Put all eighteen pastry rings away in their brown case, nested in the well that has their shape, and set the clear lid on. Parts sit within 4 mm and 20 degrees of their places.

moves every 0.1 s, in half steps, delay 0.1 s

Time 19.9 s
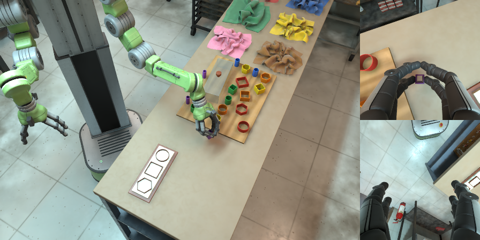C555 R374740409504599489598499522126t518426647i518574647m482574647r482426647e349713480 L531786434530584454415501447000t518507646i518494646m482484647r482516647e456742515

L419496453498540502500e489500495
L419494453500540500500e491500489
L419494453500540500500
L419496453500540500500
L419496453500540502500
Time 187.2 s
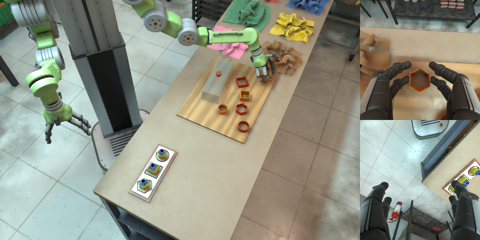C555 R396740409504599489597499522126t518426647i518574647m482574647r482426647e371714480 L616796531549584475455500411030t518524645i518478645m482471646r482529646e510731541

Li500504499
hold
hold
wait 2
L494478497500502500500
L485456488
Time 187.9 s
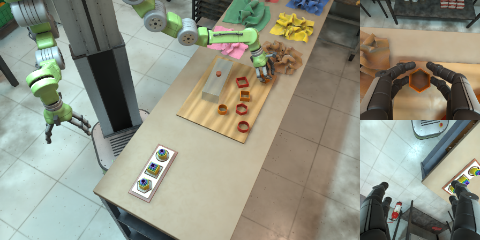C555 R396740409504599489597499522126t518426647i518574647m482574647r482426647e371714480 L616796531548584475454500411021t518520645i518483643m482471646r482529646e509731541

L467444468500506498500
L444452447500512500500e450532482
L427468431500516500500
L420482425500516500500
L414492420500516500500
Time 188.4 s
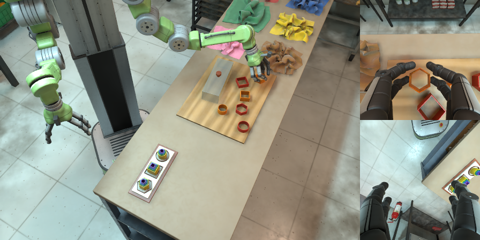C555 R396740409504599489597499522126t518426647i518574647m482574647r482426647e371714480 L602786518546584471446501416021t518520645i518483643m482471646r482529646e496738537

L415492418500516502500
L417494418498518502500
L417494418498518500500
L417494418498518500500
L415494418500516502500
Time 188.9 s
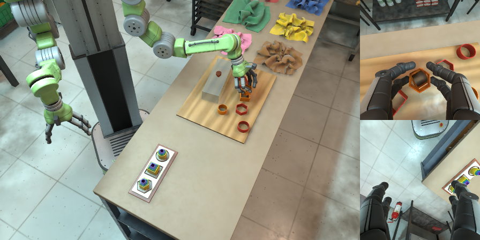C555 R396740409504599489597499522126t518426647i518574647m482574647r482426647e371714480 L581785496542584465435501424021t518520645i518483643m482471646r482529646e479743532

L414494420500516502500
L414494420498518500500
L416494420498518500500
L416494420498518500500
L416494420500516502500
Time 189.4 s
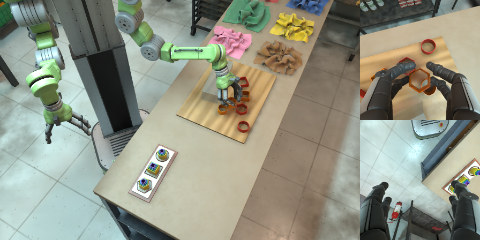C555 R396740409504599489597499522126t518426647i518574647m482574647r482426647e371714480 L559783475536584459424501435021t518520645i518483643m482471646r482529646e467745532

L416494420500516502500
L416494420498518502500e480508500
L416494420498518500500
L418494420498518500500
L416494422500516502500
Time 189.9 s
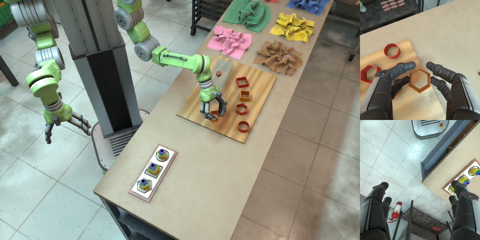C555 R396740409504599489597499522126t518426647i518574647m482574647r482426647e371714480 L538782454530584454416501446021t518520645i518483643m482471646r482529646e462746532

L416494422500516502500
L416494422498518502500
L418494422498518500500
L418492422498516500500
L416494420500516502500
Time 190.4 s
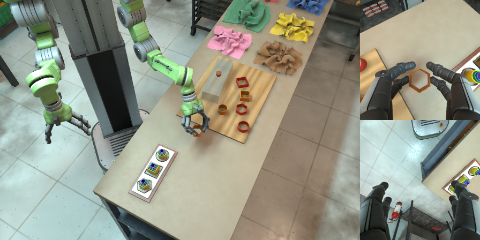C555 R396740409504599489597499522126t518426647i518574647m482574647r482426647e371714480 L516781433523584451409501459021t518520645i518483643m482471646r482529646e461745528

L416494422500516502500
L418492422498518502500
L418492422498518500500
L418494422500516500500
L416494422500516502500
